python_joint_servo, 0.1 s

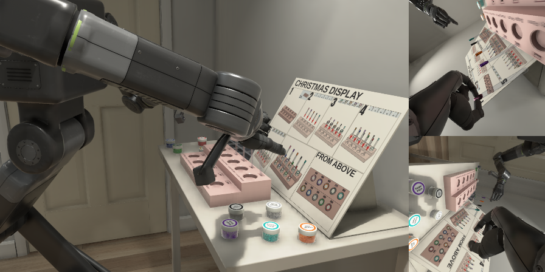R joints 97 59 -119 86 -6 46 8, 533 -217 178, 71 50 -50, -58 82 0, 12, tips 15 28 124, 15 66 126, 6 44 74, -10 41 65, -22 39 59. L joints 7 43 -30 133 -16 -40 -28, 470 186 195, 93 33 -16, -34 94 -5, 0, tips 18 -36 106, 19 -56 108, 6 -45 62, -11 -42 56, -22 -42 51. Torso joints 303. Base. Camera 488 -840 367, -13 96 -26, 99 13 0
right.servo_j([1.695, 1.034, -2.072, 1.506, -0.100, 0.809, 0.136])
right.gripper.move(0.012)
right.move_thumb(0.015, 0.028, 0.124)
right.move_index(0.015, 0.066, 0.126)
right.move_middle(0.006, 0.044, 0.074)
right.move_ring(-0.010, 0.041, 0.065)
right.move_little(-0.022, 0.039, 0.059)
left.servo_j([0.120, 0.754, -0.528, 2.325, -0.278, -0.696, -0.492])
left.gripper.move(0.000)
left.move_thumb(0.018, -0.036, 0.106)
left.move_index(0.019, -0.056, 0.108)
left.move_middle(0.006, -0.045, 0.062)
left.move_ring(-0.011, -0.042, 0.056)
left.move_little(-0.022, -0.042, 0.051)
torso.move(0.303)
base.move(0.000, 0.000, 0.000)

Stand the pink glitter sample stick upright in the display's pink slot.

right.move_index(0.015, 0.066, 0.125)
right.move_middle(0.006, 0.044, 0.075)
right.move_ring(-0.010, 0.041, 0.066)
right.move_little(-0.021, 0.039, 0.059)
left.servo_j([-0.030, 0.631, -0.505, 2.326, -0.578, -0.592, -0.496])
left.move_thumb(0.019, -0.042, 0.103)
left.move_index(0.020, -0.050, 0.105)
left.move_little(-0.021, -0.041, 0.052)
